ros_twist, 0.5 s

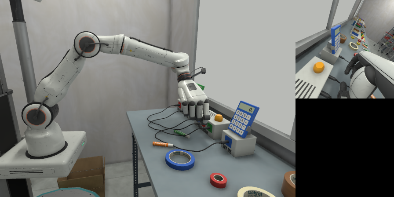R 750 -21 77, 13 2 -99, 14 -99 0, 15, tips 24 40 154, 25 93 156, 9 61 101, -14 58 88, -31 56 78. Base. Camera 493 -757 401, 4 96 -27, 100 -4 0

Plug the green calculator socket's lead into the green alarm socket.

twist: {linear: {x: -0.198, y: -0.038, z: 0.077}, angular: {x: 0.00, y: 0.00, z: 0.00}}
gripper: {position: 0.015}
thumb: {thumb_x: 0.000, thumb_y: 0.000, thumb_z: 0.000}
index: {index_x: 0.000, index_y: 0.000, index_z: 0.000}
middle: {middle_x: 0.000, middle_y: 0.001, middle_z: 0.003}
ring: {ring_x: 0.000, ring_y: 0.000, ring_z: 0.005}
little: {little_x: 0.001, little_y: -0.002, little_z: 0.010}
cmd_vel: {linear: {x: 0.000, y: 0.000}, angular: {z: 0.000}}
